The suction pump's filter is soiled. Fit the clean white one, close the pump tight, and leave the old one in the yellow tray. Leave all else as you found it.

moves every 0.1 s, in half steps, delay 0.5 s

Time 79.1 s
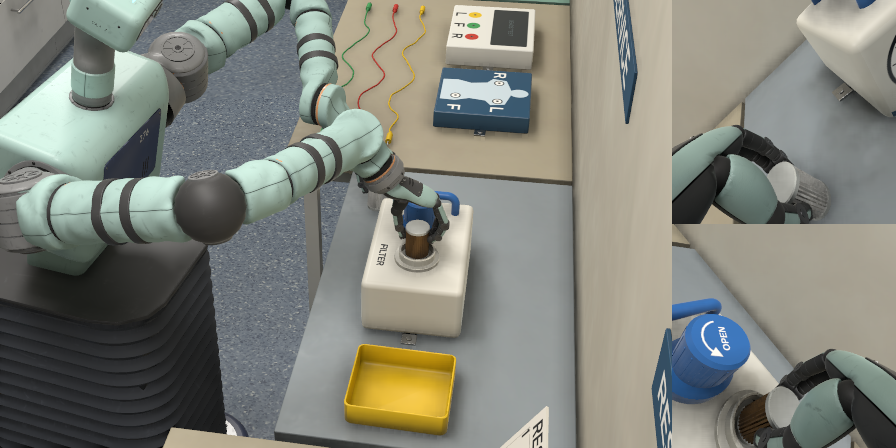C537 R524732560500600500600500490031t513517604i518561605m503560605e452678506 L511760631500600500400500493032t512482604i518438605m504437605e471687697

R482538398 L502400475500508500500t502489498m500503499
R482542403500498500500 L505400463500512500500t502488497i500509498
R483548404500496500500 L507410448500518500500t502487497i500510498
R484548406 L510418436500522500500
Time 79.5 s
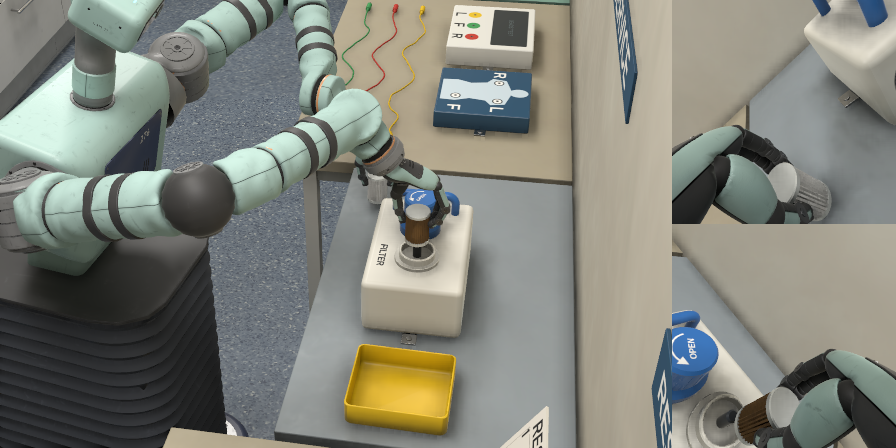C537 R523721554500600500600500491031t513517604i518561605m503560605e448674501 L511754631500600500400500493032t512482604i518438605m503438605e470685698

R483550409499498503500 L513432422500526500500t501488497
R484552417 L512448411500530500500
R488548440500498500500 L514462406499534498500e546488433
R491540467 L515472403499536498500
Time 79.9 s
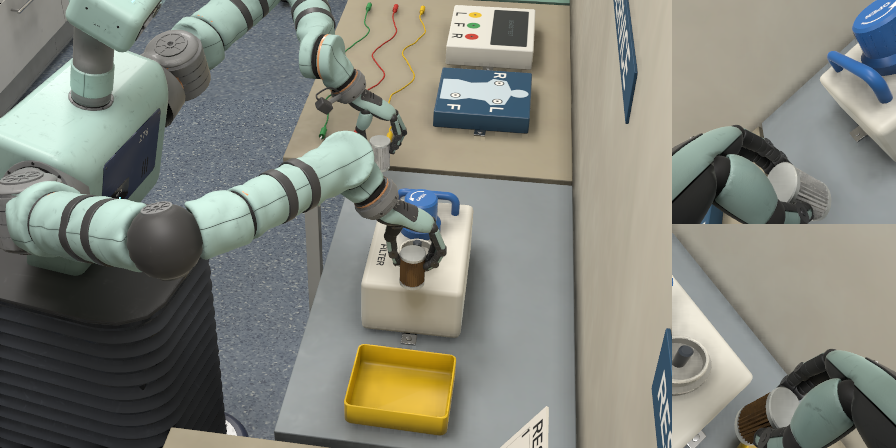C537 R520729530500600500600500494031t513517604i517561605m503560605e437681481 L512730624500600500400500502031t513481604i518438605m503438605e469677696

R496522486 L516480400497536499500
L516484400497536499500
L517490402499534498500
R496496502 L517494402499534498500
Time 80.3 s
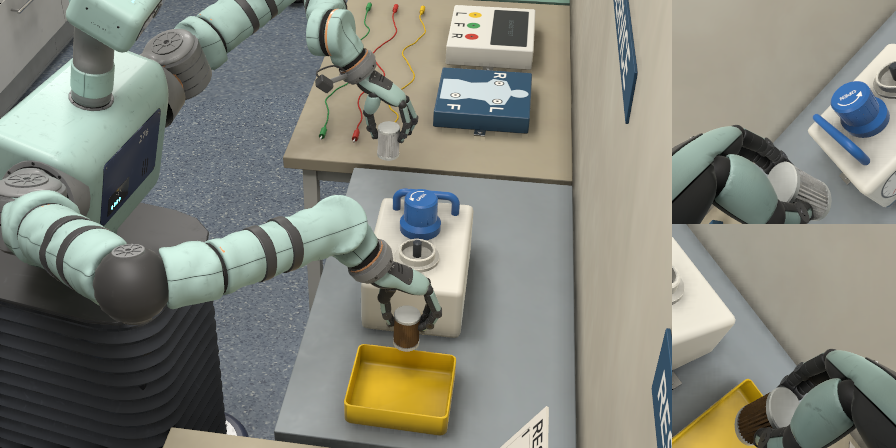C537 R517739513499600500600501495031t513517604i517561605m503560605e431686474 L515718609500600501402499520031t513481604i518438605m503438605e477675687

L515502407497534499500
L514510415497530499500
L510524436497522499500
L507536457497516499500
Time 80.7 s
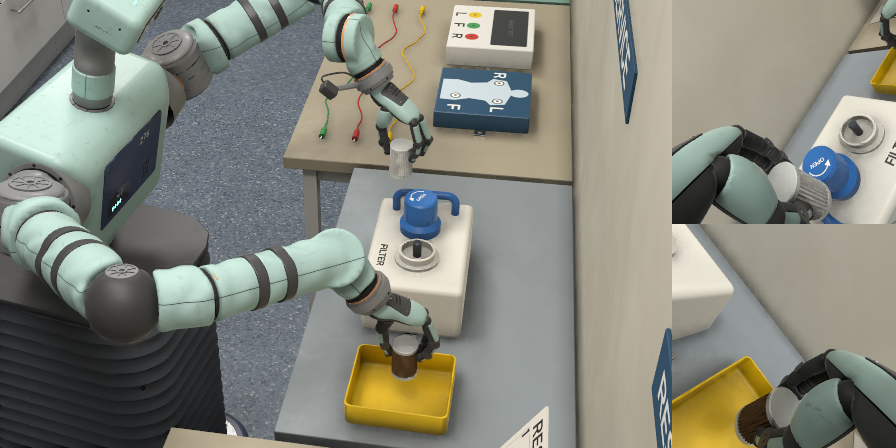C537 R517746508500600500600500496031t513517604i517561605m503560605e429689472 L519713586500600501411499546031t513481604i518438605m503438605e486674671

L503538479499510498500
L500532496
L499518503
hold
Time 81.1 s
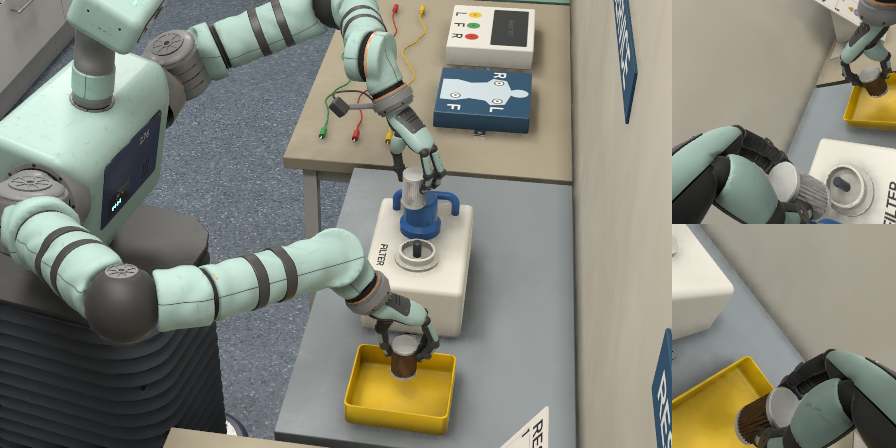C537 R517746508499600500600501496031t513517604i517561605m503560605e429689472 L523714563499600501427499568031t513481604i518438605m503438605e494680652

hold
hold
hold
hold
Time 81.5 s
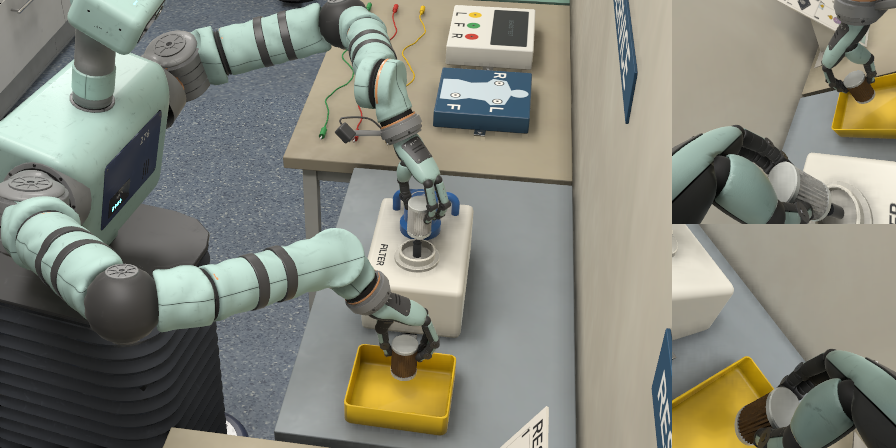C537 R517746508499600500600501496031t513517604i517561605m503560605e429689472 L524722559500600501431500573031t513481604i518438605m503438605e495684649

R500498504 L497498503
hold
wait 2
R496516502 L495504504
R496538502 L495510504
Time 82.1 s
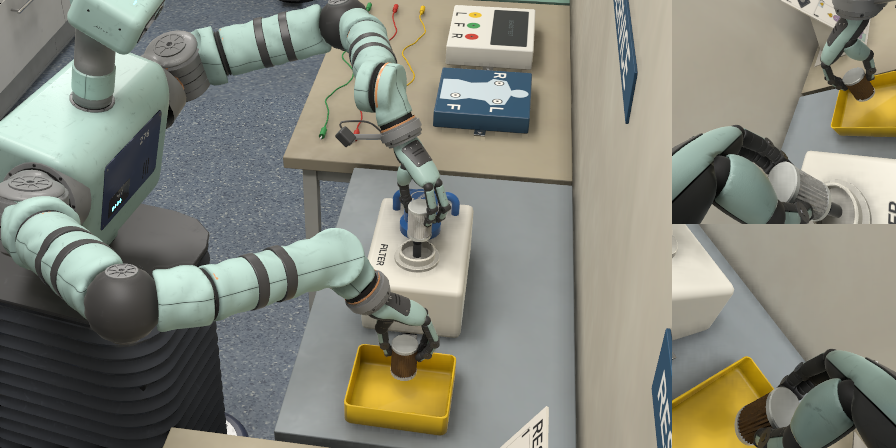C537 R517746508499600500600501496031t513517604i517561605m503560605e429689472 L524723559500600500431500573031t513481604i518438605m503438605e495685650

R498548501 L497514503
R499546503 L496516502
R498536501 L496516502
R498524501t500510498i500493499m500496499 L496516502
R496512502t500503500i500498500m500499500 L496520502
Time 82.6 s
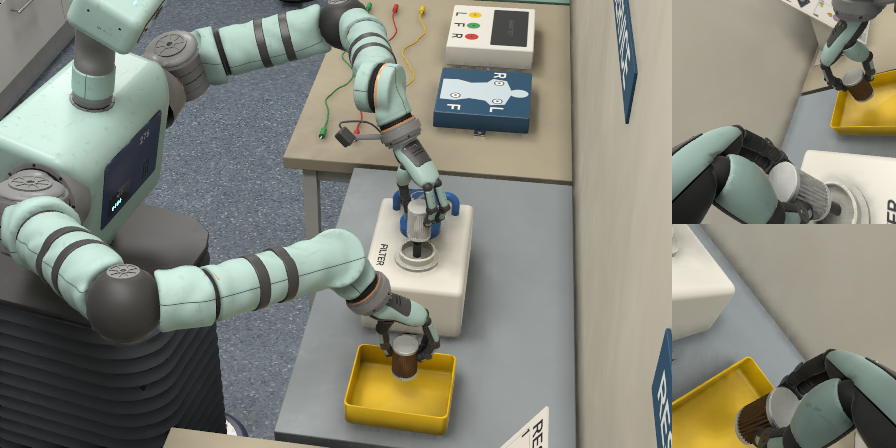C537 R517749508499600500600501496031t513517604i517561605m503560605e430692472 L524724560500600500431500573031t513481604i518438605m503438605e495685650

Rt500499500i500501500m500501500 L496524502
Rt500499500m500502500 L499524503
Rt500499500i500502500m500502500 L501518502
Rt500498500i500503500m500503500 L498508501
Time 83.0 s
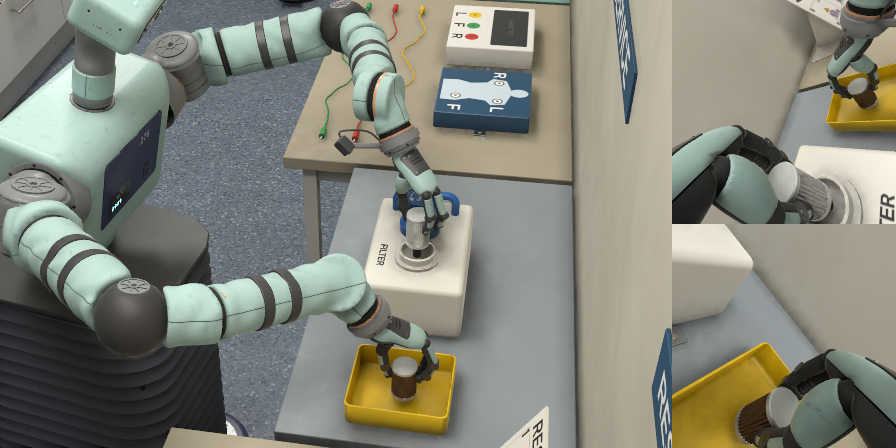C537 R517758508499600500600501496031t513517604i517561605m503560605e431696472 L524728560500600500431500573031t513481604i518438605m503438605e496688651

Rt500495500i500506500m500507500
Rt500492500i500508500m500509500
Rt500494500
Ri500504500
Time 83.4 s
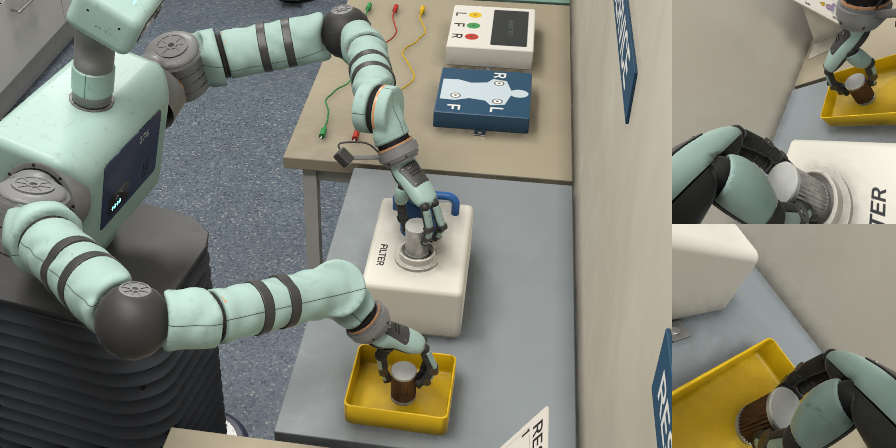C537 R517760508500600500600500496034t513515605i518562605m503561605e431697472 L524733560500600500431500573031t513481604i518438605m503438605e496690651

Lt500489498i499509498
Lt500495499i500504499m500501500
R498494501 L499498503t500501500i500499500m500499500
R498476501
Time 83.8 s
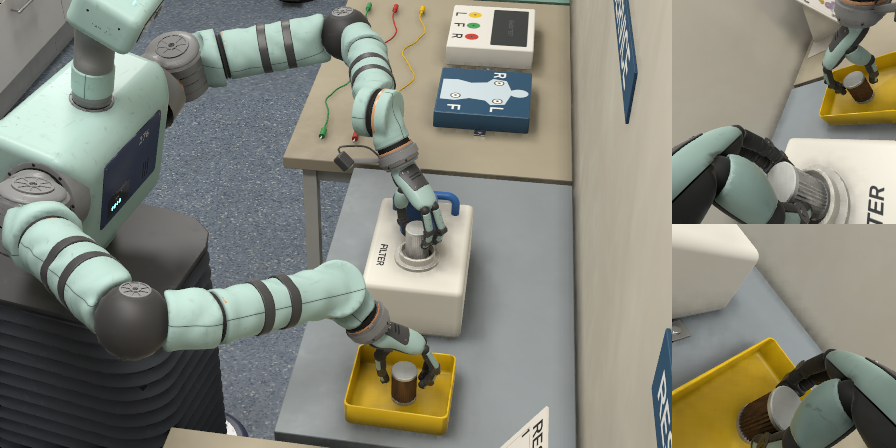C537 R517760508500600500600500496044t512511605i518568605m503568605e431697472 L524734560500600500431500573031t513481604i518438605m503438605e496691651

R499450503t500499500i500501500m500501500 Lt500502500i500498500m500498500
R496422502 L498496501t500502500i500498500m500497500
R493402499500502500500 Lt500504500i500496500m500496500
R485394496500506500500t500498500i500502500m500502500 Lt500508500i500492500m500492500
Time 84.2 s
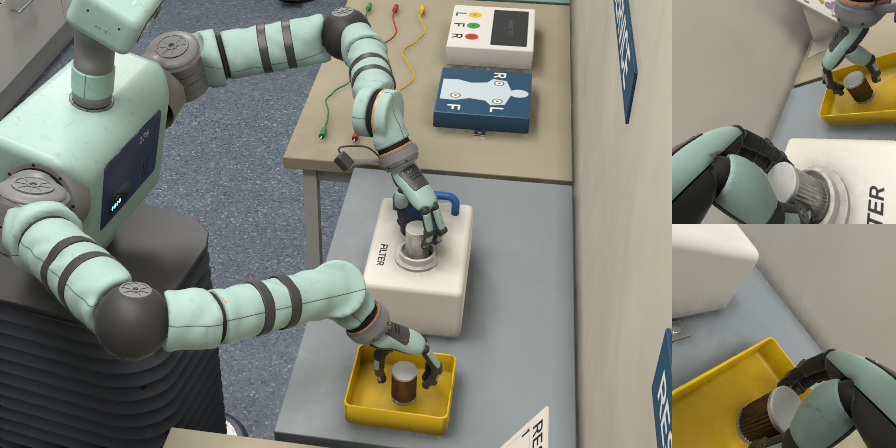C537 R517759508500600500600500496051t512507605i518571605m503571605e431697472 L524734560500600500431500573032t513482604i518438605m503437605e496691651

R477396493500510500500i500501500 L496494502t500502500i500499500m500500501
R461406487500516500500t500496500i500504500m500504500 L498476501t500505500i500496500m500497500
R444418479500524500500t500498500i500501500m500501500 L498452501t500501500i499500500m500501500
R444438477500526500500t500496500i500504500m500504500 L497444508500490500500t500506500i500495500m500494500
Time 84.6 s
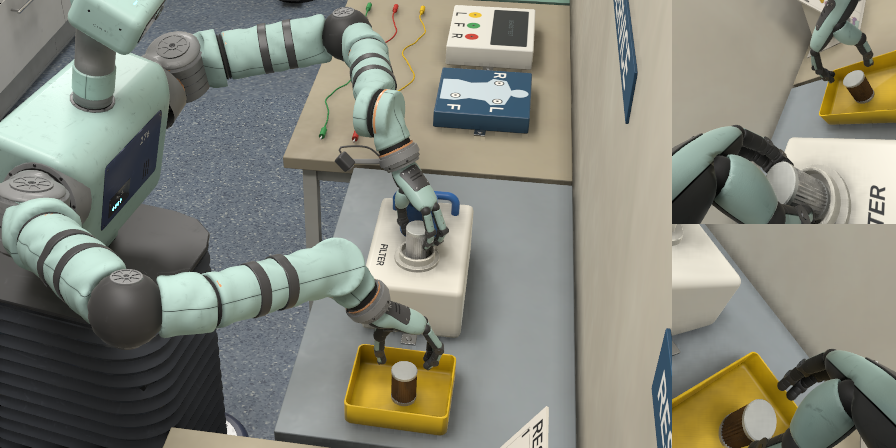C537 R517747508500600500600500496053t512507605i518572605m503572605e430691472 L524734560500600500431500573037t513484604i518436605m503435605e496691651

R452460482500522500500 L498450516500478500500t500501500i499500500m500499500
R471478489498514501500 L501464522500470500500t500506500i500495500m500494500
L503478525500466500500t500501500i500499500m501500500
R498498501501500502500 L505486526500464500500t500506500i500495500m500495500
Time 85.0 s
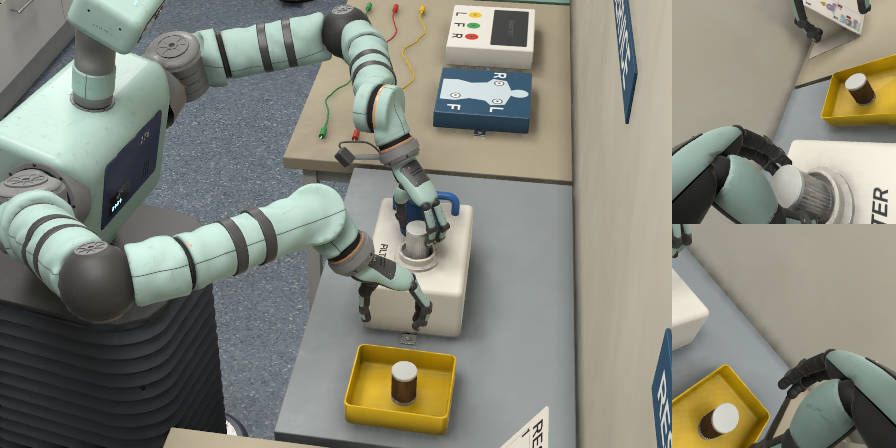C537 R510726505500600500599500486058t512504605i518575606m503575605e424680470 L524731560500600500431500573046t513490604i518431605m503431605e496690651

L503490525500464500500t500501500i500499500m500499500
L501490526500464500500t500505500i500495500m500495500
L501490526500464500500t500501500i500499500m500499500
L501490526502464499500t500505500i500495500m500495500
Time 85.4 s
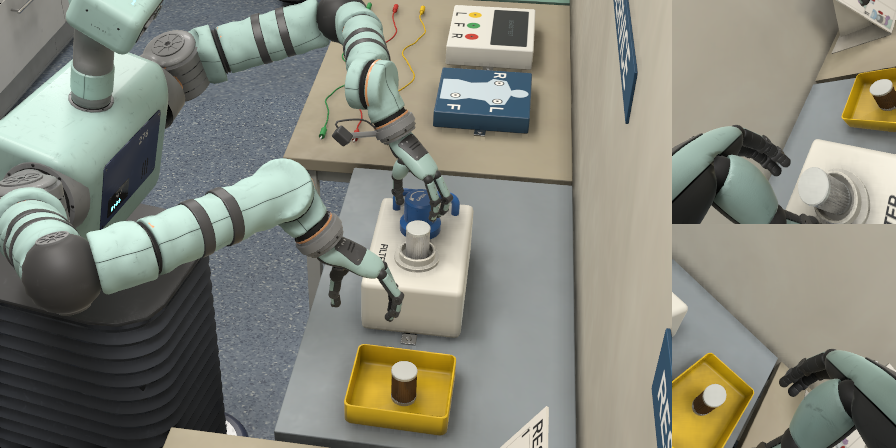C537 R502718502501600500596499472064t512501605i518577606m503578605e415674468 L524722564500600500419500559054t512494604i518427606m503427605e495683652

L501492526502466499500t500501500i500499500m500499500
L500494524500466500500t500505500i500496500m500496500
L503492525500464500500t500501500i500499500m500499500
L503492525500464500500t500504500i500496500m500496500
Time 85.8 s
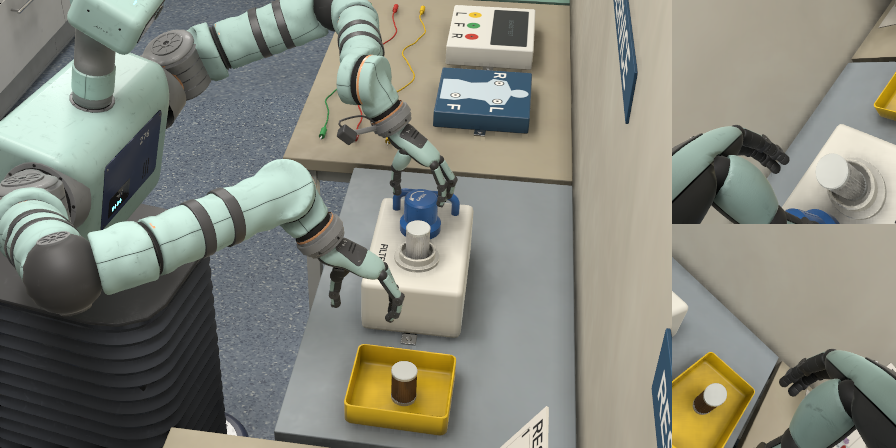C537 R502719502500600500596500473064t512501605i518578606m503578605e415674468 L525720569500600500406500534061t512497604i518424606m503424605e493677652

L500494524502466499500t500501500i500499500m500499500
L501494522502472499500t500503500i500497500m500497500
L500494515500478500500
L498496510500486500500m500498500
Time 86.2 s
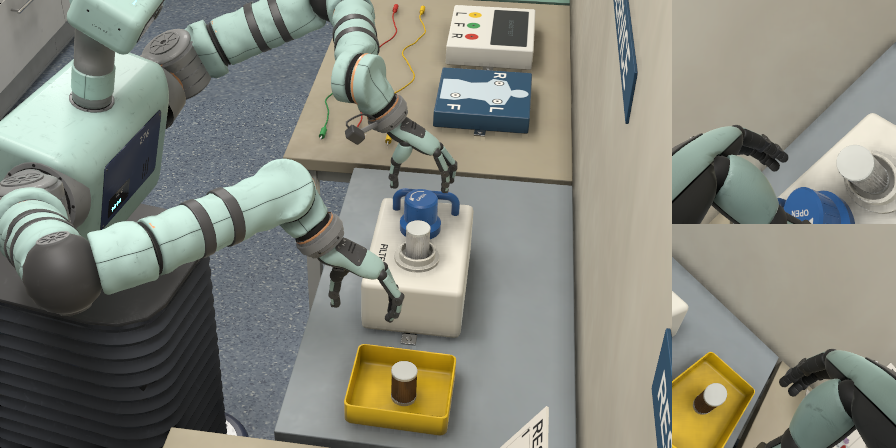C537 R502719502500600500596500473064t512501605i518578606m503578605e415674468 L526719575500600500400500508068t512501604i518420606m503421605e492673652

hold
hold
L499518503t500498500m500501500
L501538502t501496501i500501500
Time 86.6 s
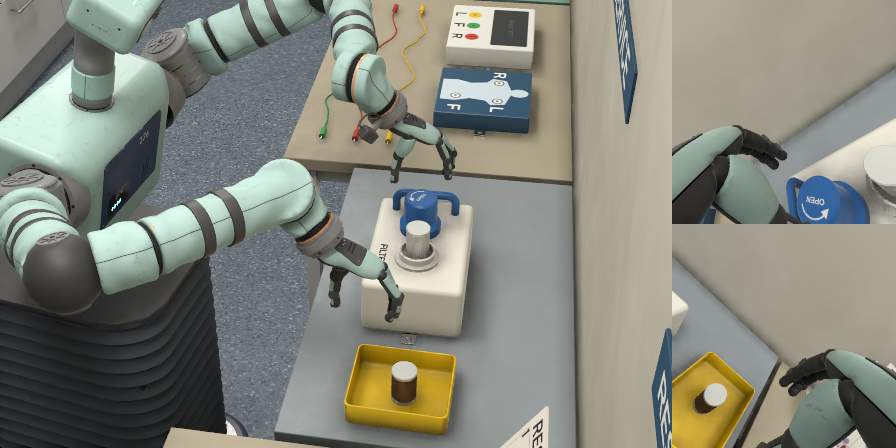C537 R502719502500600500596500473064t512501605i518578606m503578605e415674468 L526718580500600500402500482075t512504604i518417606m503418605e490667650

L501550502t501484501i500509501m500505500
L498552501t500496500i500504500
L498546501t500493499i500507499m500509500
L498536501t500493499i500508499m500512500
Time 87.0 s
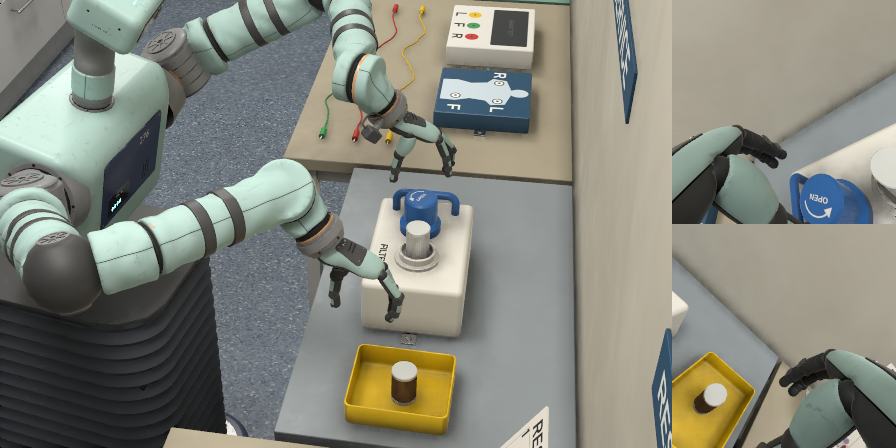C537 R502719502500600500596500473064t512501605i518578606m503578605e415674468 L526719580500600500402500480076t512505604i518416606m503417605e489667649

L497518503t500490500i500509500m500512500
Lt500496500i500506500m500505500
Lt500497500i500502500m500501500
L498498501t501482498i500510499m500505499
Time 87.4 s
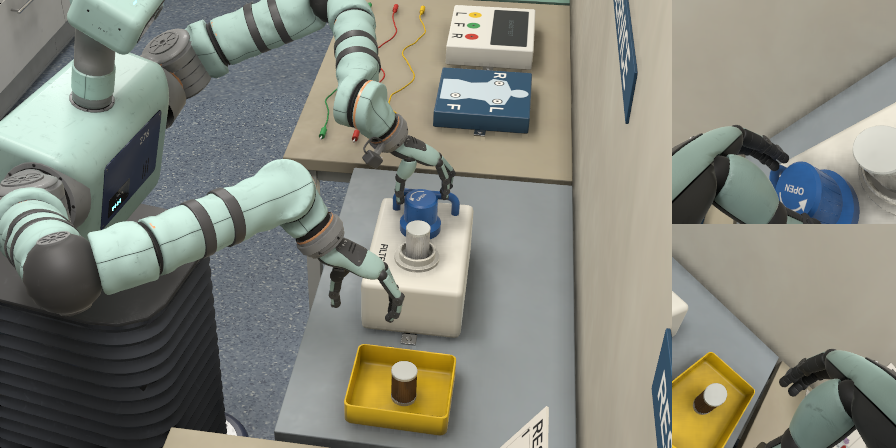C537 R502719502500600500596500473064t512501605i518578606m503578605e415674468 L527730580500600500402500480061t513496605i518422606m503421605e492672649

Lt502469493i499518497m500510498
Lt503464490i499522496m500512497
L499492503i499522496m501513497
L499470503500492500500t502465489i499524495m501515497
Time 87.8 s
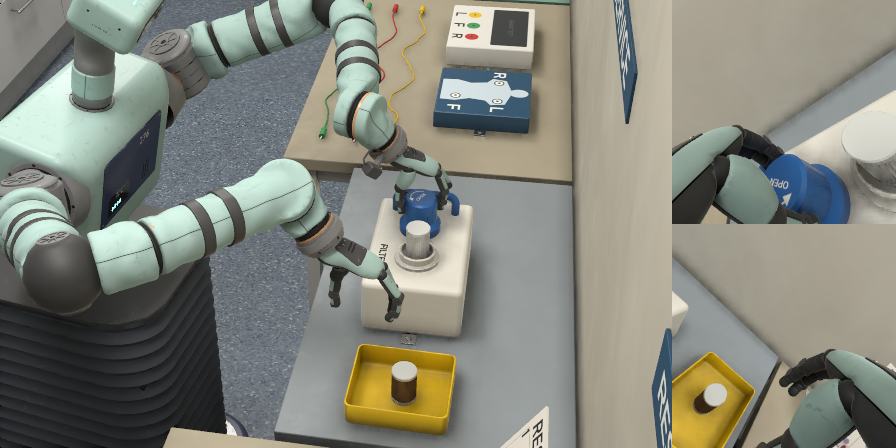C537 R502719502500600500596500473064t512501605i518578606m503578605e415674468 L527734580500600500402500480050t513492605i518430606m503430606e493675649

L498444501500482500500
L496422495500474500500t502467491i500523496m501514497
L494414487500468500500t501470492i500520496m501513497
L492430468500464500500t501473494i500518498m501512498
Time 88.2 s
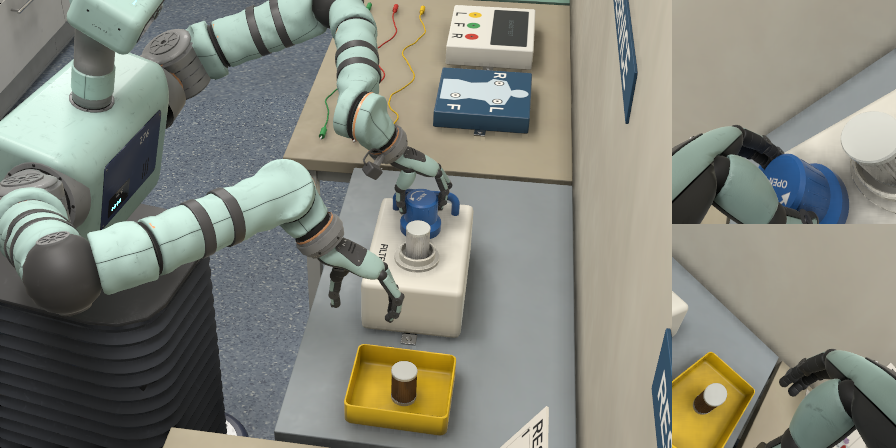C537 R502719502500600500596500473064t512501605i518578606m503578605e415674468 L527734580500600500402500480046t513489605i518430605m503430605e493675648

L493454451500464500500t501476495i499516498m500510498
L492476440501466497500t501479496i499514498
L489492437501470497500t501480496i499513498m500509498
L489498446500476500500
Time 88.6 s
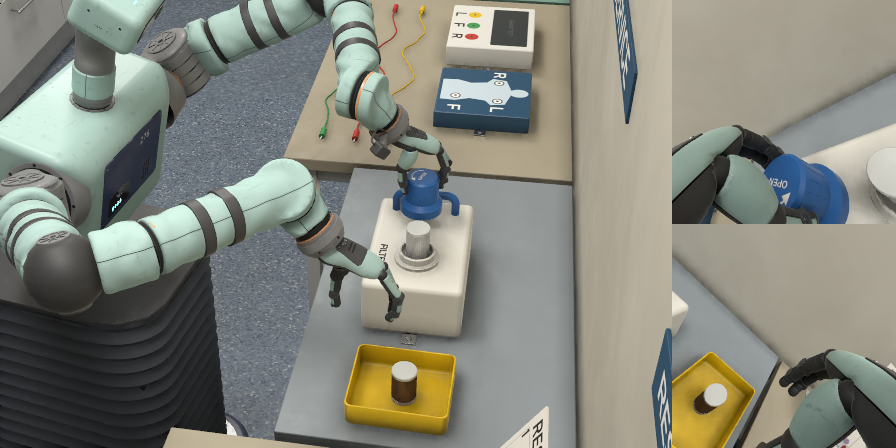C537 R502719502500600500596500473064t512501605i518578606m503578605e415674468 L527721579500600500406500465046t513489605i518430605m503430605e490668645

L493500459499482498500t501477495i499515498m500510498
L495498478499490498500t502472494i499517498m500511498
Lt502470493i499519497m501512498
Lt502469493
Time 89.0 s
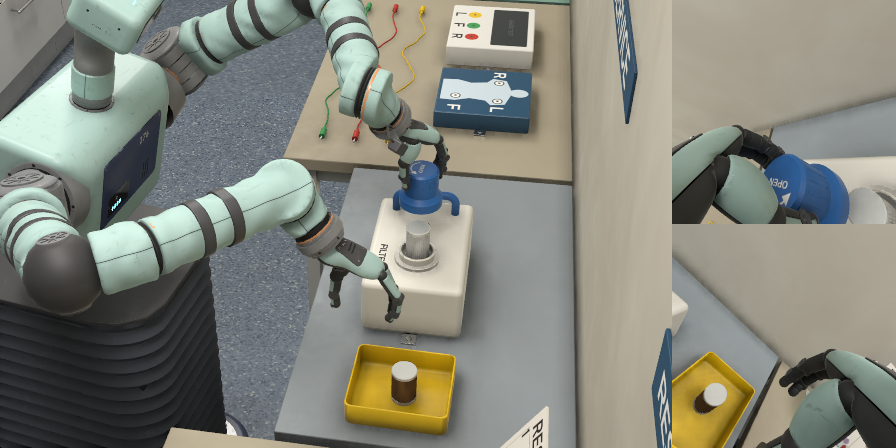C537 R502719501500600500596500473064t512501605i518578606m503578605e415674468 L525713568500600501419500441047t513490605i518431605m503430605e485660628

hold
Lt502470493
Lt502471493i499518497
L497506503t502473494i499517498m500511498
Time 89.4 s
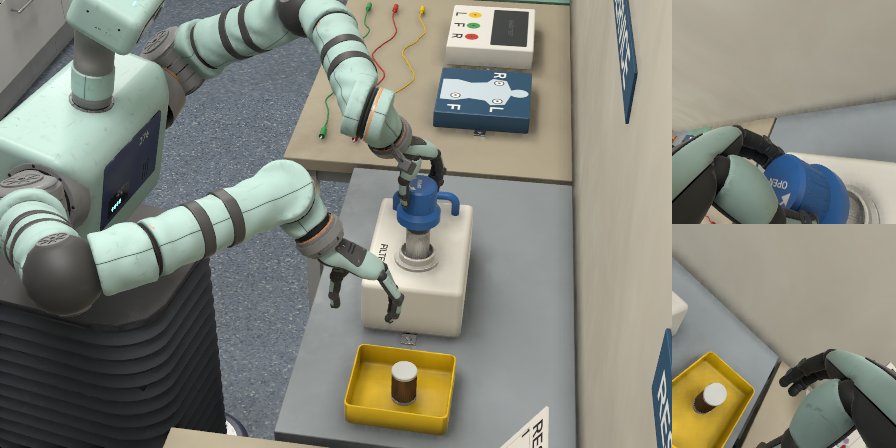C537 R502719501500600500596500473064t512501605i518578606m503578605e415674468 L524713560500600501427501432047t513490604i518431605m503431605e481661614

L498522505
L500536504i499516498
L499546503t502474495m500510498
L497548503
L497542503
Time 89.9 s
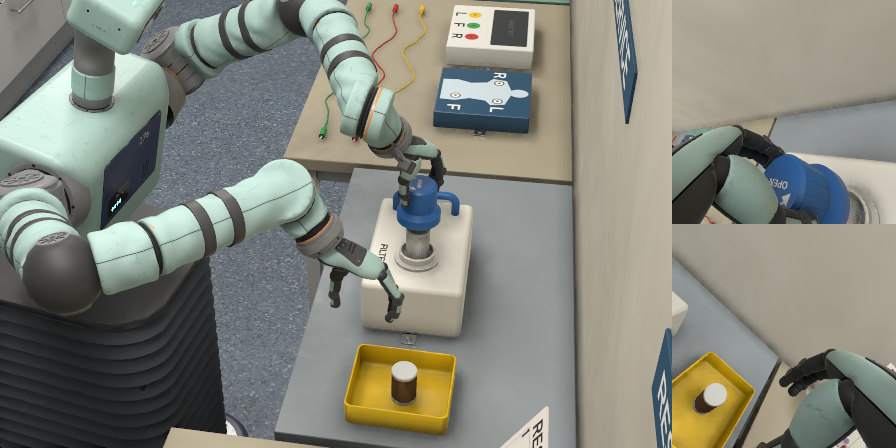C537 R502719501500600500596500473064t512501605i518578606m503578605e415674468 L524714560500600500426500432047t513490605i518431605m504430605e481661614

L497532503
L499522503
L500512504
L500504504
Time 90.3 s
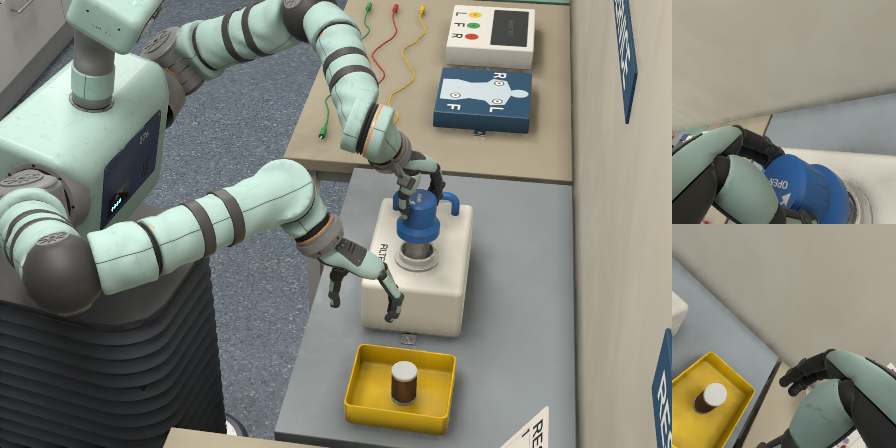C537 R502719501500600500596500473064t512501605i518578606m503578605e415674468 L524722560500600501426501432047t513490605i518431606m503430605e483664614

L500504504498514501500t502472494i499517497m501511498
L500502504498538501500
L500504504500566500500t502471493i499518497
Re504504500 L500504504501590502500e541538585
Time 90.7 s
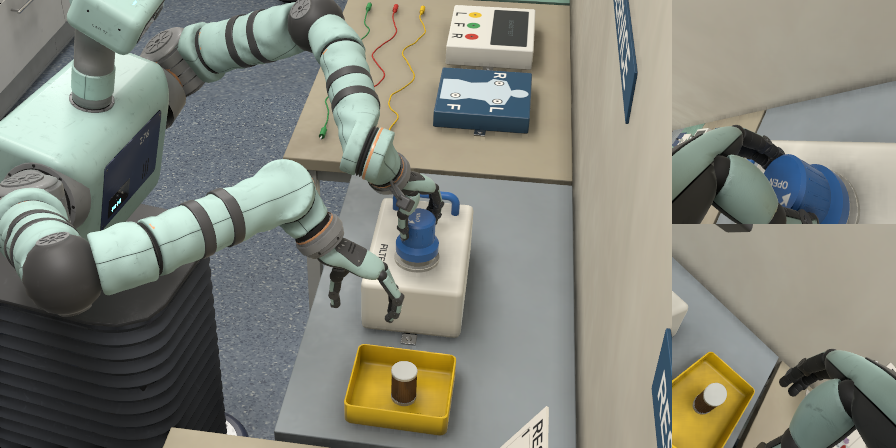C537 R502719501500600500596500473064t512501605i518578606m503578605e415674468 L524730560500600501426501432047t513490605i518431606m503430605e484668613

L500502504501604502500
L500502504500606500500
L500502504498608501500
L500502504498608501500
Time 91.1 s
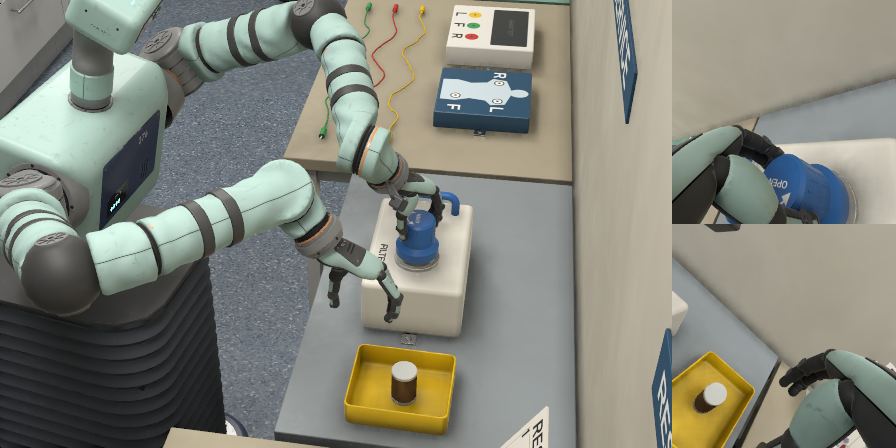C537 R502719501500600500596500473064t512501605i518578606m503578605e416674468 L524730560500600500414500448047t514490605i518431605m503431605e488669621

L500502504500608500500t500471493
L499502503500608500500t499472493i500517497
L501502502498608501500
L502502504498608501500
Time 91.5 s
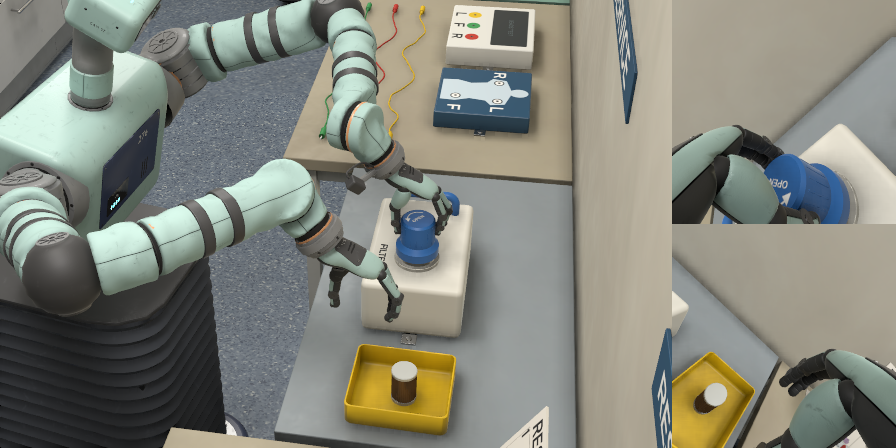C537 R502719502500600500596500473064t512501605i518578606m503578605e416674468 L524730560500600501403500523047t514490605i517431605m503431605e495680643

L502500504500608500500t499473494i499516498m501510498
L501500502500608500500
L501500502498608501500
L501498502498608501500
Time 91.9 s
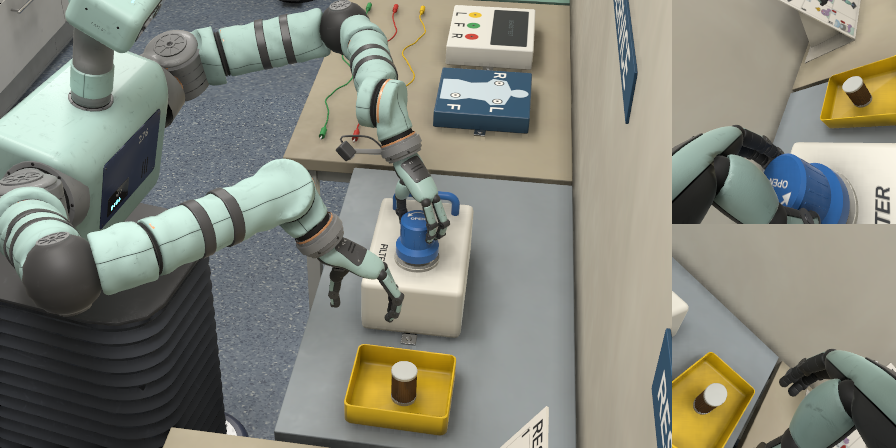C537 R502719502500600500596500473064t512501605i518578606m503578605e416674468 L524730560500600501442499582047t514490605i517431605m503431605e496689652

L500498500500598500500t499487498i500509499m500505499e484506378
L498498501500578500500t500501500i500501500m500501500e476502384
L498500501500552500500i500499500m500499500
L497500503501524497500t499502500i500499500m500499500
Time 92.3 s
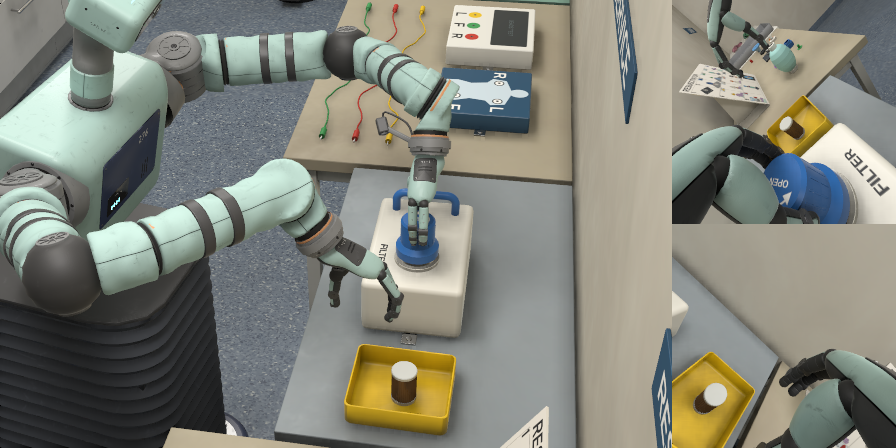C537 R502719502500600500596500473064t512501605i518578606m503578605e415674468 L524730560500600501520499598047t514490604i518430605m504431605e497699645

Lt499501500i500499500m500498500
Lt499502500i500498500m500497500
L497496503t499508500i500492500m500493500
R499496503 Lt499507500
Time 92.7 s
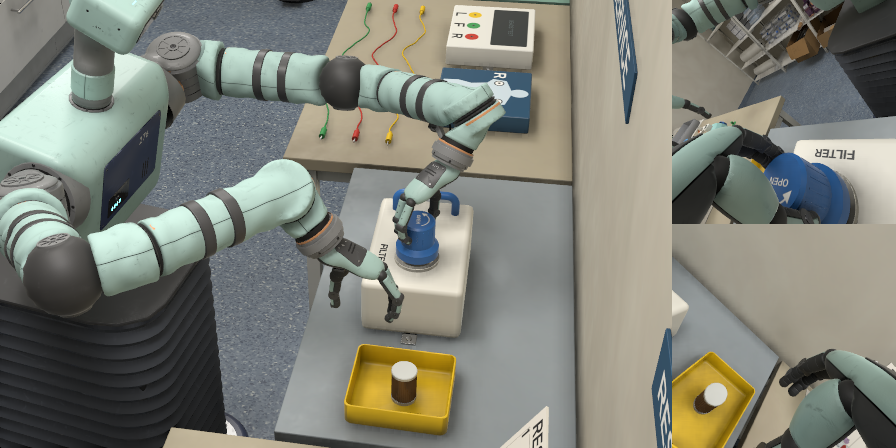C537 R502719502500600500596500473064t512501605i518578606m503578605e416674468 L525731560499600500582501557049t515491604i518429605m504430605e494700619

Lt499504500i499496500m500497500
Li499501500
Li500503500m500501500
L494496505
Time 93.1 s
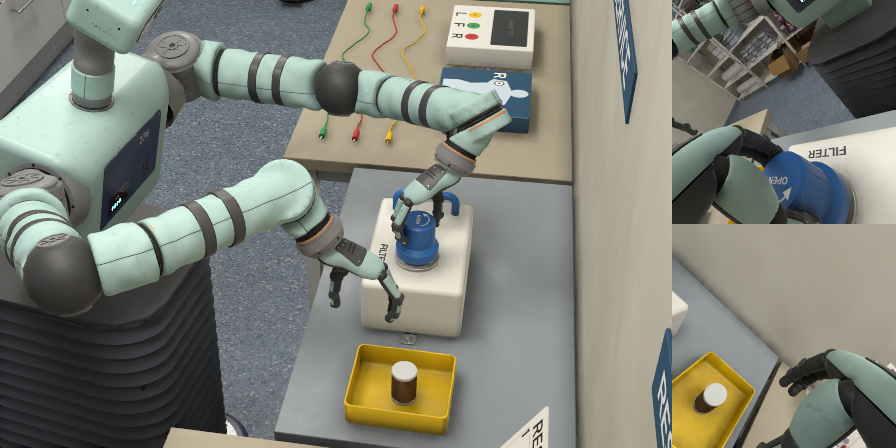C537 R502719502500600500596500473064t512501605i518578606m503578605e415674468 L525731560500600500585500552053t514493604i518427605m504428605e494700618

hold
hold
hold
L497498503500474500500
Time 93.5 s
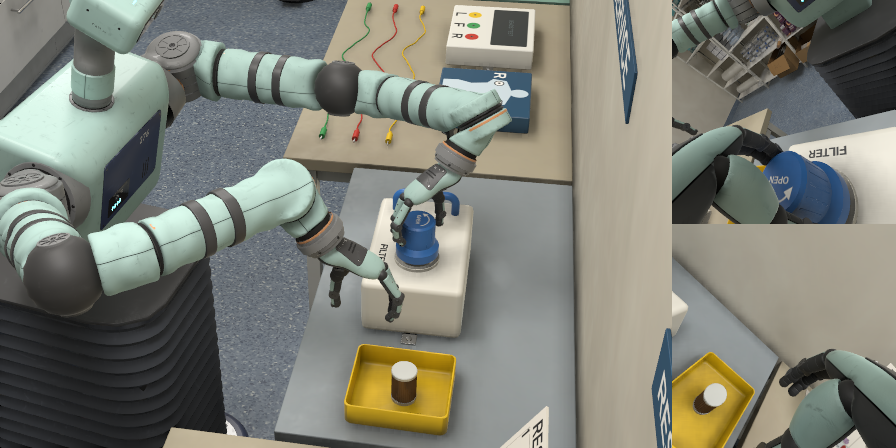C537 R502719502500600500596500473064t512501605i518578606m503578605e415674468 L525731560500600500585500552064t513499604i517422605m504423605e494699618

L497498503500446500500e516536561
L498498505500420500500
L498498505498402501500
L497496503497394499500
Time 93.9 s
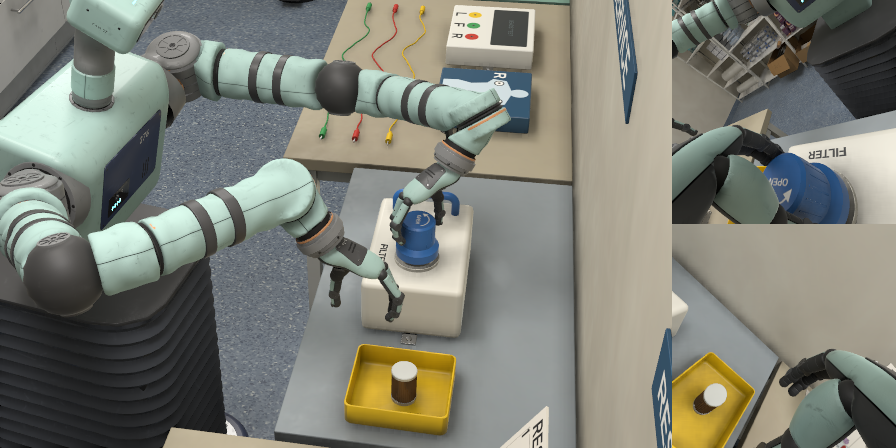C537 R502719502500600500596500473064t512501605i518578606m503578605e415674468 L524731560500600500585500552063t513499604i518423605m504423605e494700619

L496496502497392499500
L496496502498394501500
L496498502498394501500
L498498501500394500500
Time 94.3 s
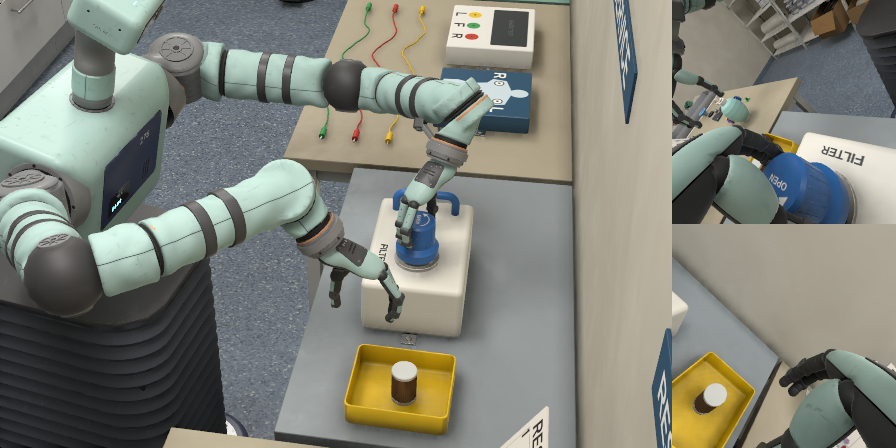C537 R502719502500600500596500473064t512501605i518578606m503578605e415675468 L524731560500600501543499590063t513499604i518423605m504423605e497707637

L498496501500394500500
L498496501497392499500
L497496499497392499500
L497496499500394500500
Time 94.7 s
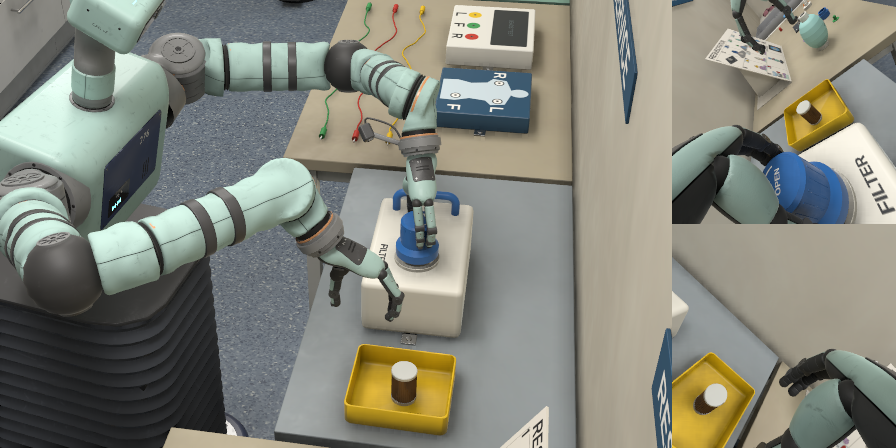C537 R502718502500600500596500473064t512501605i518578606m503578605e415675468 L524731561500600501473499596063t513499604i518423605m504423605e497705649

L498496501502394499500
L498496501502392499500
L498496501502396499500t499497500i500503500m500503500
L496494502502412499500t499491500i500509500m500508500
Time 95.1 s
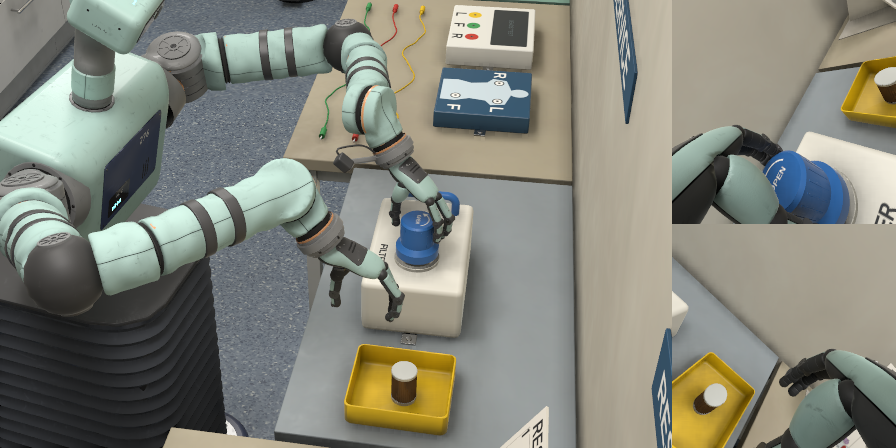C537 R502719502500600500596500473064t512501605i518578606m503578605e416675468 L524731561500600500407500536063t513499604i518423605m504423605e497692644

L496494502500434500500t500497500i500502500m500501500
L497494503500464500500t501485500i499509500m500505500
L497494503t500497500i499500500m500504500
Lt500501500
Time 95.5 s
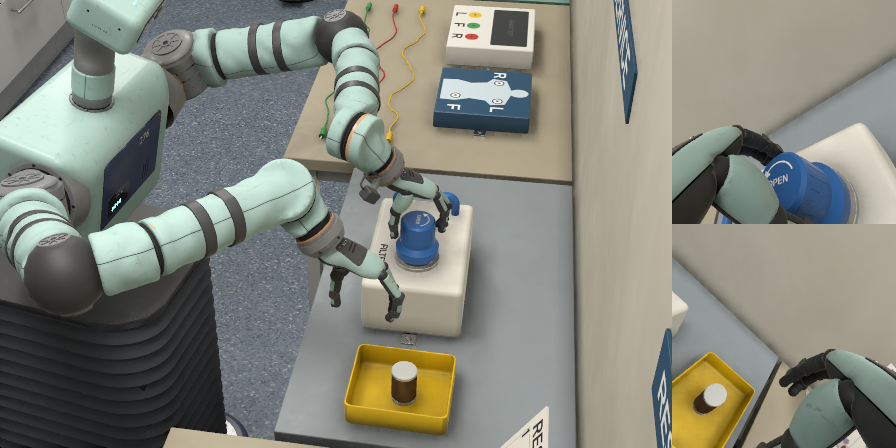C537 R502719502500600500596500473064t512501605i518578606m503578605e416675468 L524731560500600500406500466063t513499604i518424605m504423605e494682630

L500496504500504500500t500496500i500504500m500501500
L499498503500526500500t501481498i500513499m500504499
L496498502500552500500t502467493i500521497m500509498
L497498503498578501500t503464490i500523495m500511497
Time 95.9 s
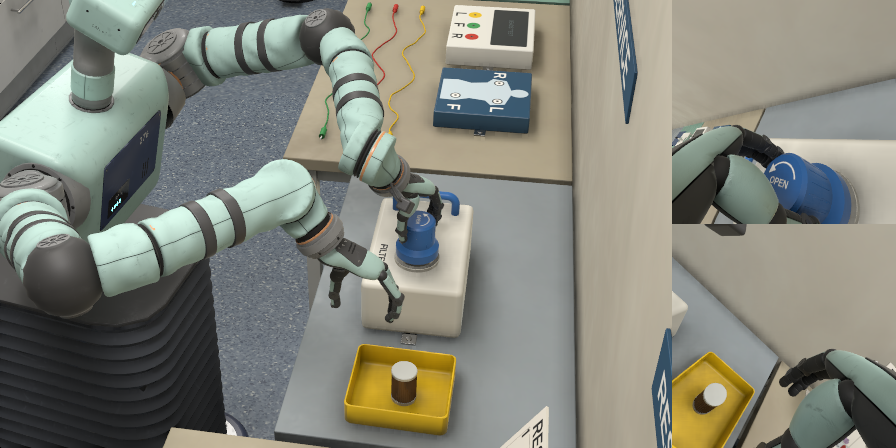C537 R502719501500600500596500473064t512501605i518578606m503578605e416675468 L524731560500600500427500432050t513492605i518429605m504429605e489675617

L499498503498596501500t503464489i499526494m500513497
L500498504498604501500t502467491i499525495
L499496503500606500500t502470492i499522496m501511498
L499496503500606500500t501475494i499518497m501509498
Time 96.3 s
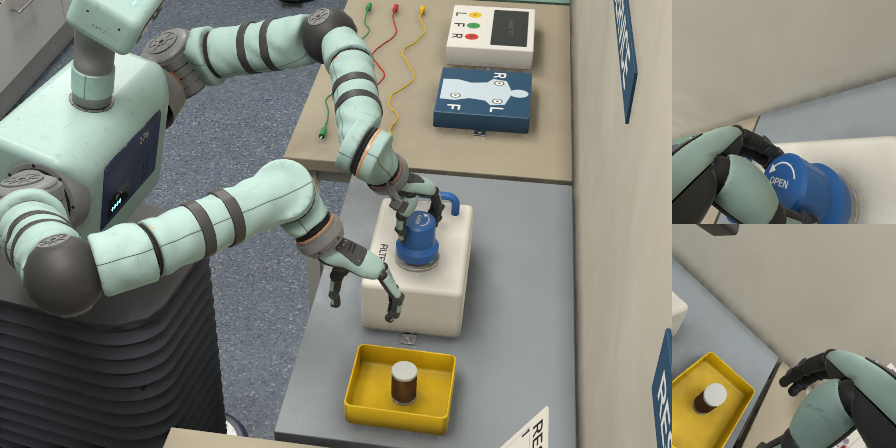C537 R502719501500600500596500473064t512501605i518578606m503578605e416675468 L524731560500600501415501448047t513490605i518430605m503431605e491677621

L497496503498606501500t500481497i499514498m501506499
L497496503498608501500t499486498i499511499m501505499
L497496503500606500500t499489498i500510499m501504499
L496496502501606502500t499490499i500509500
